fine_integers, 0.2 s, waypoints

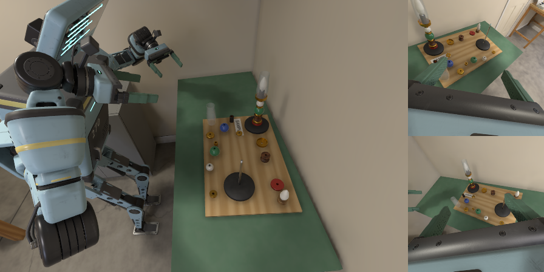R 412 -199 1322, 74 44 -50, 51 -86 -1, 110. L 422 207 1152, 56 -65 -51, -75 -66 1, 110. Base. Camera 569 -645 1598, -2 68 -74, 99 -6 -8
41226,-19876,132167,-24278,-6585,-13908,11000,42247,20691,115228,22119,-9856,12435,11000,0,0,0

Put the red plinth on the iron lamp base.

41220,-19876,132212,-24276,-6588,-13914,11000,42236,20695,115269,22120,-9856,12439,11000,273,-328,0
